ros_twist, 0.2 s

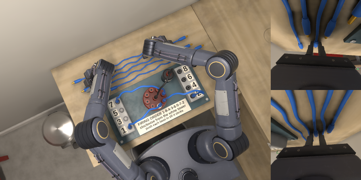R 571 -232 16, 0 -62 -79, 100 0 0, 18. L 571 249 16, 0 55 -84, -100 0 0, 15. Base. Camera 296 116 1138, 14 -7 -99, -44 -90 0

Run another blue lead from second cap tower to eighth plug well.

right_twist: {linear: {x: 0.000, y: 0.000, z: 0.000}, angular: {x: 0.00, y: 0.00, z: 0.00}}
right_gripper: {position: 0.000}
left_twist: {linear: {x: 0.000, y: 0.000, z: 0.000}, angular: {x: 0.00, y: 0.00, z: 0.00}}
left_gripper: {position: 0.000}
cmd_vel: {linear: {x: 0.000, y: 0.000}, angular: {z: 0.00}}
